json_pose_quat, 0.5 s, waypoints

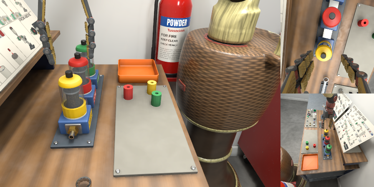R 602 211 1072, 0 0 -100, -100 -6 0, 67. Camera 580 672 1242, -25 -81 -53, -96 27 3
{"arm": {"position": [0.602, 0.211, 1.072], "rotation": [0.002, -0.729, 0.684, 0.001], "gripper": 0.067}}

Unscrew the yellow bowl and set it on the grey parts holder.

{"arm": {"position": [0.612, 0.216, 1.054], "rotation": [0.003, -0.636, 0.772, 0.002]}}
